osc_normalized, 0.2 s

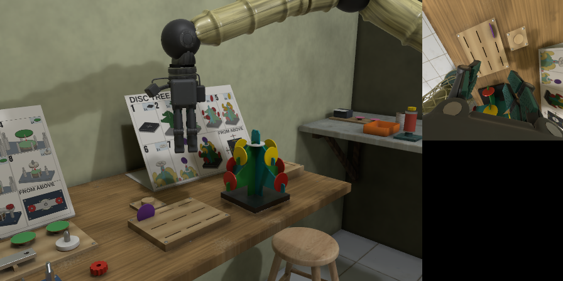R 701 286 191, -1 0 -100, 73 -68 -1, 58. Camera 102 863 411, 65 -72 -25, -75 -67 -2

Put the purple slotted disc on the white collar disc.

[0.117, 0.254, -0.121, 0.002, 0.000, 0.412, -0.04]
